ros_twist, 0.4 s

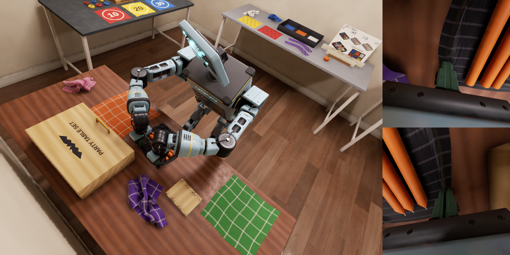R 609 -89 13, 1 -1 -100, 100 -9 1, 2. L 628 62 13, 1 -1 -100, -100 9 -1, 0. Base. Camera 1048 412 1005, -58 -29 -76, -63 75 19

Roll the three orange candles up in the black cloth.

right_twist: {linear: {x: -0.004, y: 0.001, z: 0.000}, angular: {x: 0.00, y: 0.00, z: 0.00}}
right_gripper: {position: 0.004}
left_twist: {linear: {x: -0.004, y: 0.003, z: -0.002}, angular: {x: 0.00, y: 0.00, z: 0.00}}
left_gripper: {position: 0.001}
cmd_vel: {linear: {x: 0.000, y: 0.000}, angular: {z: 0.000}}
